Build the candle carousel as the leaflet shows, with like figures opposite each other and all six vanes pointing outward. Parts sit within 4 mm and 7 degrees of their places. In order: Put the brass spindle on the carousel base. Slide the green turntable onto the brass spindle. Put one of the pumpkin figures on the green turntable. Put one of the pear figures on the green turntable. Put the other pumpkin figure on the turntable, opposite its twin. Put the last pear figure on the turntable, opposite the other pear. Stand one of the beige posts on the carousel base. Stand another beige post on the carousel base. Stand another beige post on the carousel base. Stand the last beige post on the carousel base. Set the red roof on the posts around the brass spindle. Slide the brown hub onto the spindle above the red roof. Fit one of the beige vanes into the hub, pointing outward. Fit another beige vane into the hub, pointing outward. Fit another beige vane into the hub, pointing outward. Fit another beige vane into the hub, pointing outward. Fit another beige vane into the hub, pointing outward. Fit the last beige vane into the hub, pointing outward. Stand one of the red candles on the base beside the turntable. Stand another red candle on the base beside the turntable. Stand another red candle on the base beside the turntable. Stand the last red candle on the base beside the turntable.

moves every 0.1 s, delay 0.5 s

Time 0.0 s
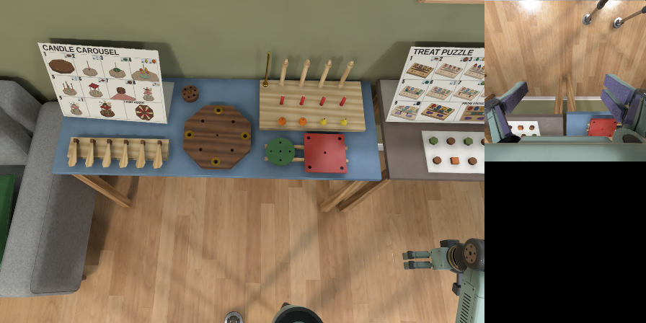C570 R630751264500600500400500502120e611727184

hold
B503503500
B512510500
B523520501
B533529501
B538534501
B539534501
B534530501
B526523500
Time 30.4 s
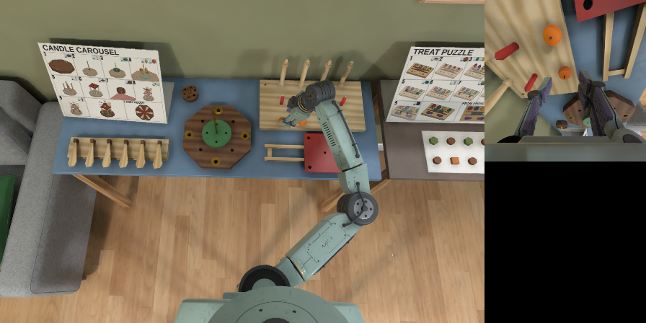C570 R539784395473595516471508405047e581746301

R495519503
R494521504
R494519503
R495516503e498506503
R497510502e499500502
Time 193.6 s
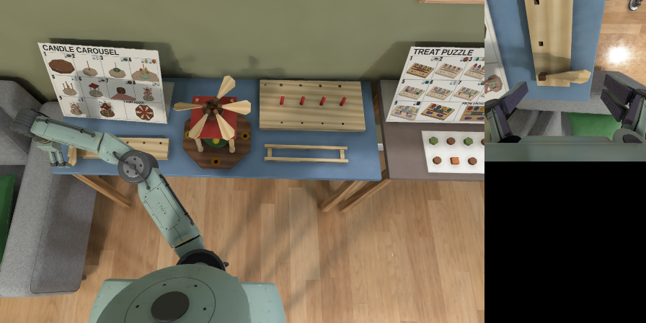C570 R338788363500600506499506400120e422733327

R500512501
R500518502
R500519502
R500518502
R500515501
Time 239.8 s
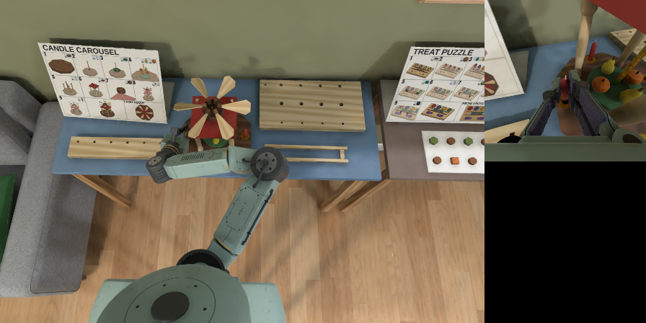C570 R445787384523551583596501472012e517726327

R501502501504500500500e497499501
R501504501506500499500
R500505500505500499500
R499504500
R500504500
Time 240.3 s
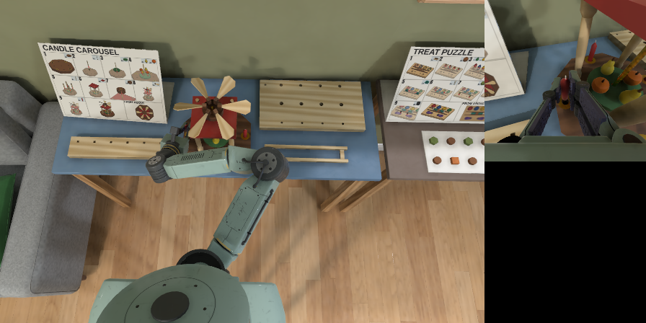C570 R445786384523551583596501472012e517726327

R500505500
R500506500
R500506500
hold
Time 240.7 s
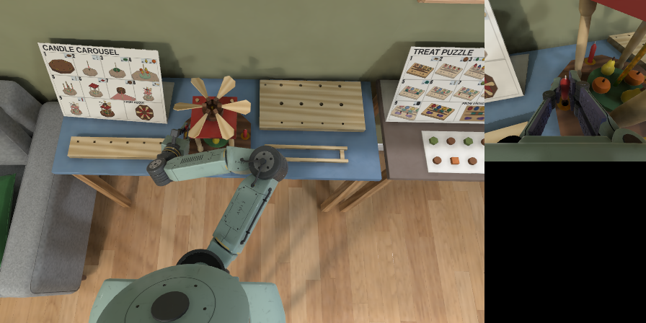C570 R445788385523546586596502473012e515727328

hold
R500502501
R500498501
R500495501
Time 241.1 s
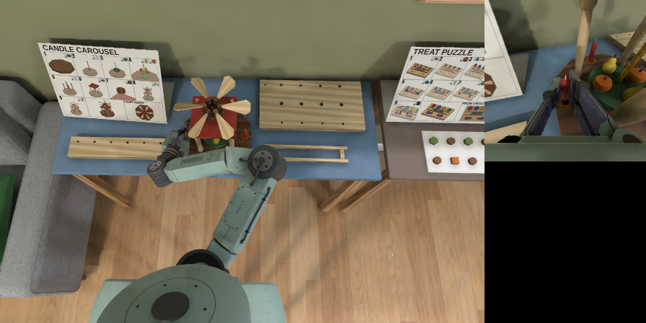C570 R445789384524545586596502472012e515728328

R501492500
R501494500
R500497500
hold
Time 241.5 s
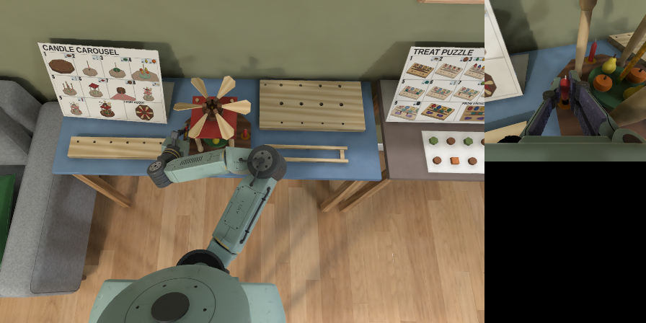C570 R445789384524545586596502472012e515727328

hold
hold
hold
hold
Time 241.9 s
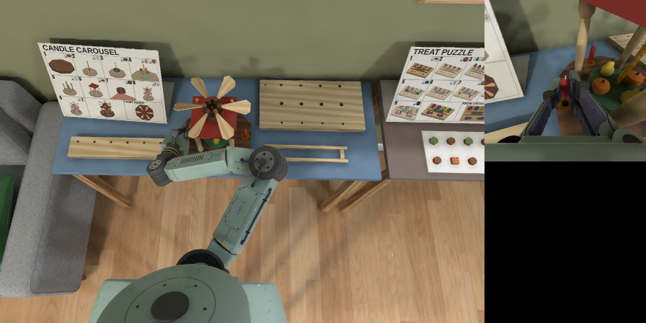C570 R446787385523546586596502472012e516726327

R500501500502500499500
R500502501504500498500
R500502501505500498500
R500502501504500498500
R499502500503500499500
R500503500
R500504500
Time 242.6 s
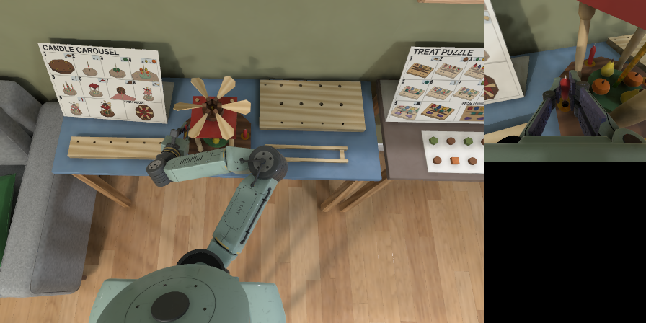C570 R445787385524543587596502473012e514726328

R500505500
R500506500
R500506500
hold
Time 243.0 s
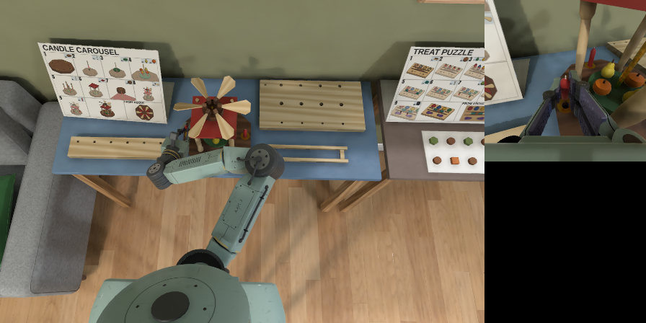C570 R445788385525539589596502473012e513727329

hold
R501502500
R501498500
R500495500
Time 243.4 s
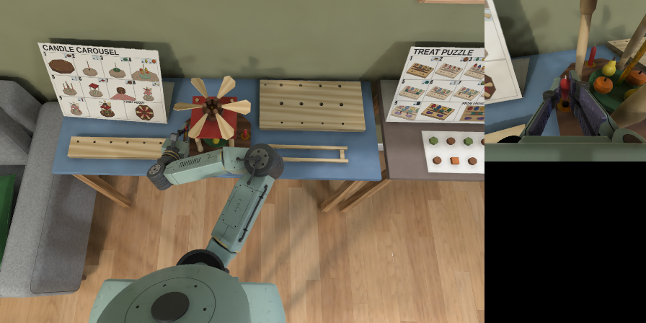C570 R445789385525538589596502473012e512729330

R500492500e499491498
R500493500e500492498
hold
hold
hold
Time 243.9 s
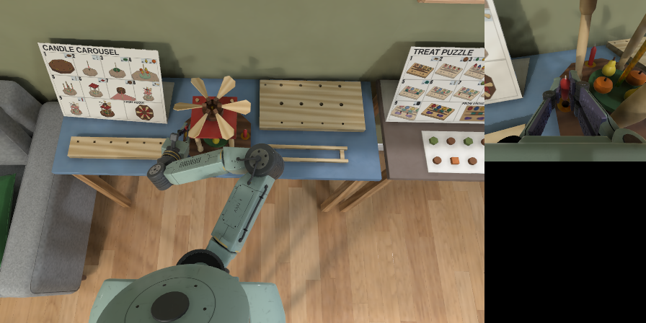C570 R446789385525539589596502473012e513728329

hold
hold
hold
R500500500497500500500
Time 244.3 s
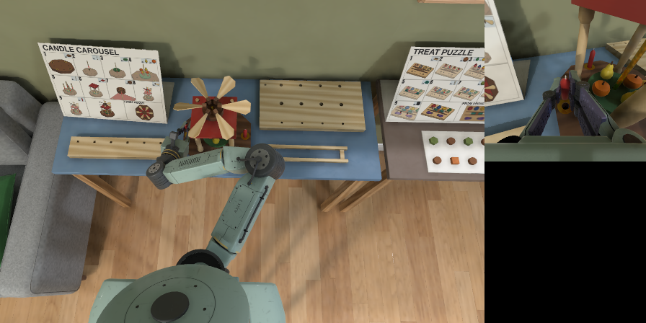C570 R446786385525539589596502473012e513726329

R500499499494500501500
R500498498490500502500
R499498498488500503500
R499498499490500502500
R499499499492500501500
R500499499495500501500
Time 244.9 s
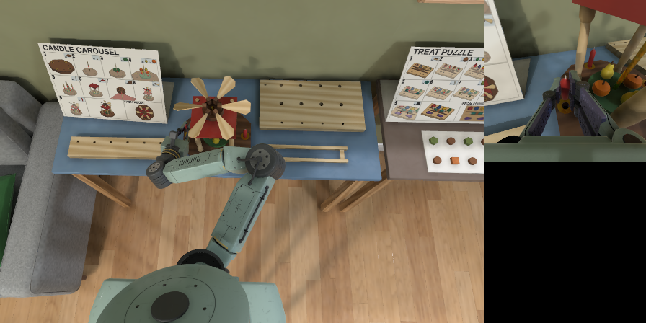C570 R445786385525542587596501473012e514725328

hold
hold
hold
hold
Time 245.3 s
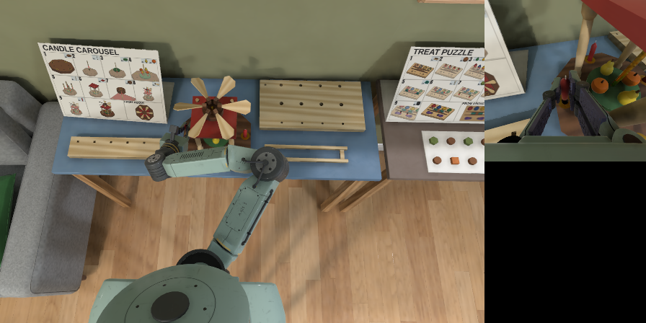C570 R445786384523555580596499472012e516724326

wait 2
R500505500
R500510500
R500511500
R501508500
R500505500
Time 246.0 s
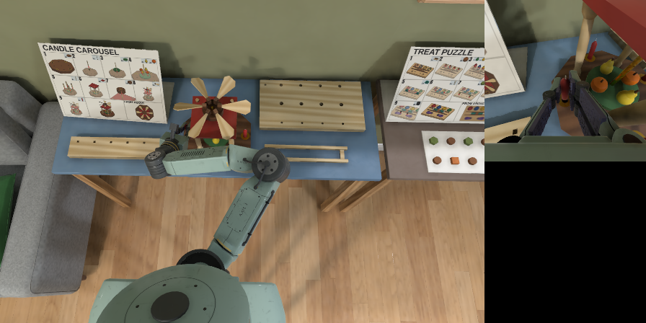C570 R445785384523557579596499472012e517724326

R500505500
hold
hold
hold
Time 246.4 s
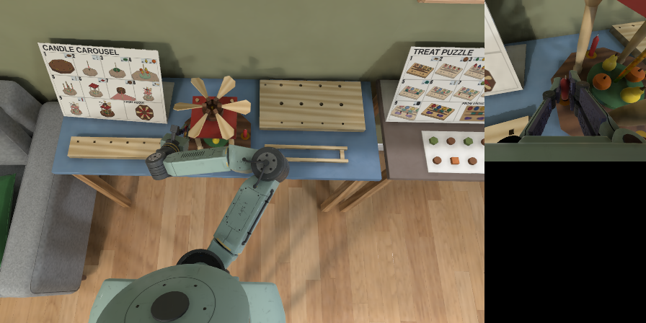C570 R445789384523557579596499472012e517726327

R500505500
R500509500
R500508500
R500504500500500500516
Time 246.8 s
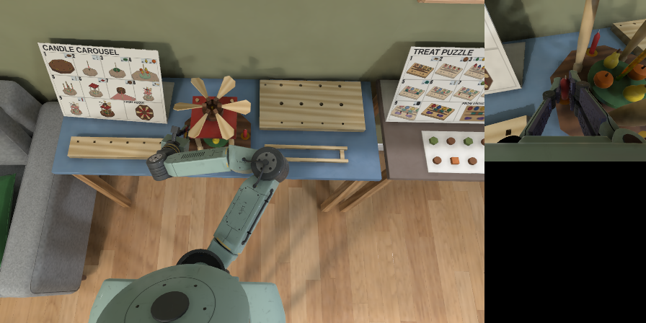C570 R445791384523557579596499472012e517727327

R500502500
hold
hold
hold
hold
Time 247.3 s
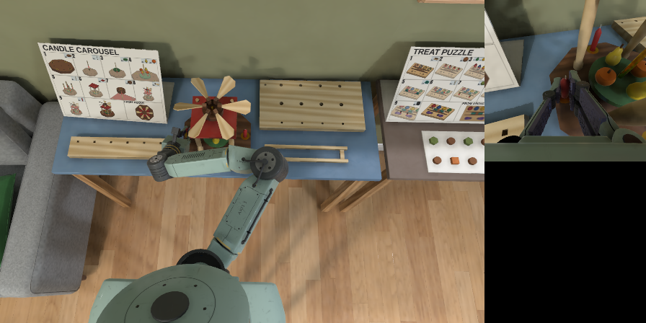C570 R445793384523557579596499472012e516729328

R499496495
R497493490e498492499
R495489485
R493486482
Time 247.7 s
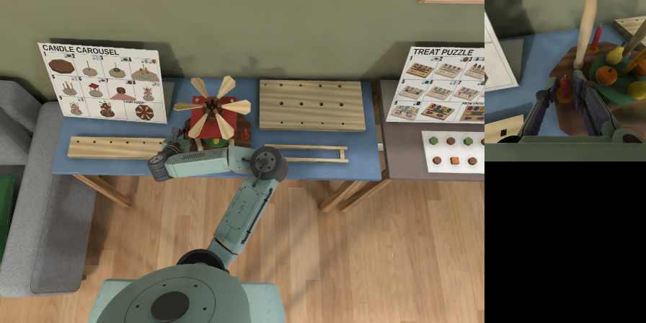C570 R445794384523557579596499472028e516729328

R488483481
R481482482500500500532
R466478485
R454475488
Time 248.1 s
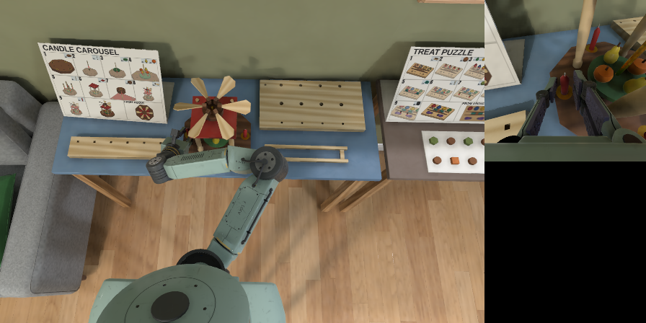C570 R444791380523557579596499473028e516727328

R452475490
R458479491
R471485494
R481490496
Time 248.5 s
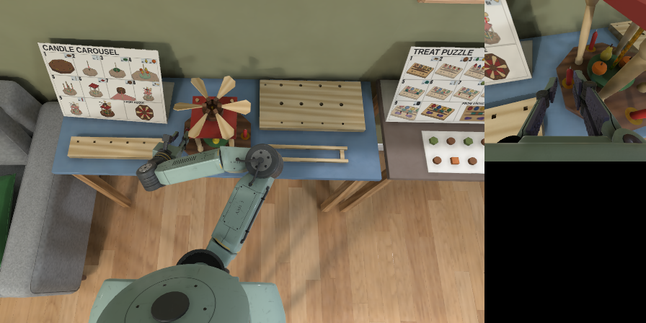C570 R436783373523557579596500473033e509724330

R491496498
hold
hold
hold
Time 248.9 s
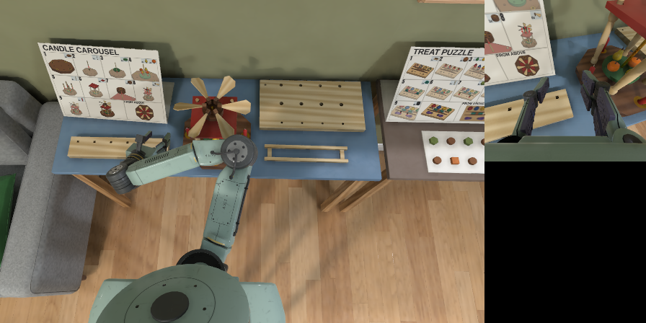C570 R419774369523557579596499472060e492721336

hold
hold
hold
hold
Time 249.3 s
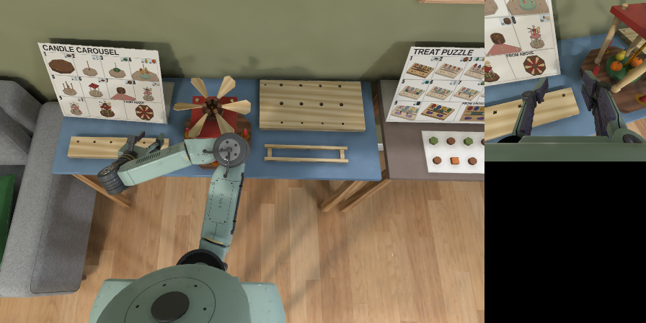C570 R417773368523557579596499472060e490721336

hold
hold
hold
hold
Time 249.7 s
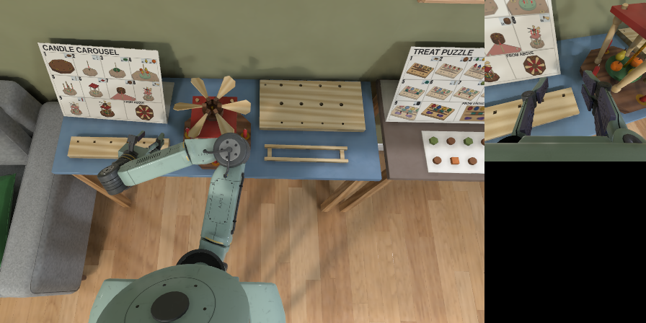C570 R417773368523557579596499473060e490721336

hold
hold
hold
hold
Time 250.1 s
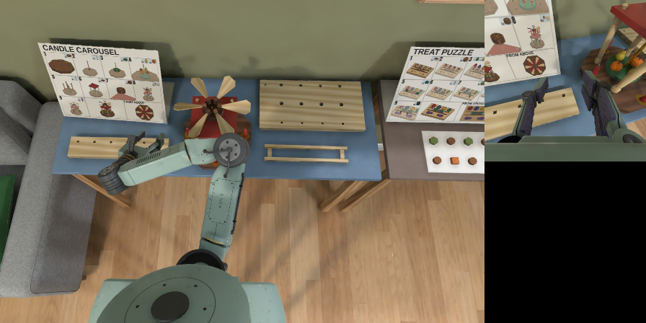C570 R417773368523557579596499473060e490721336

done
